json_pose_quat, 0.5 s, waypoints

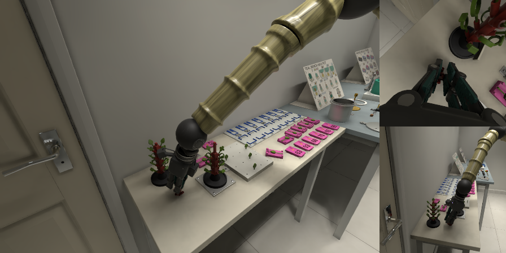R 815 254 46, 31 14 -94, 41 -91 1, 14. Camera 400 473 506, 72 -52 -46, -61 -79 -7
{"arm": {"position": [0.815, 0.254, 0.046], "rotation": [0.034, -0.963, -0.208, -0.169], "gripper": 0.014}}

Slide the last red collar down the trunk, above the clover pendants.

{"arm": {"position": [0.804, 0.220, 0.192], "rotation": [0.076, -0.882, -0.439, -0.154], "gripper": 0.000}}
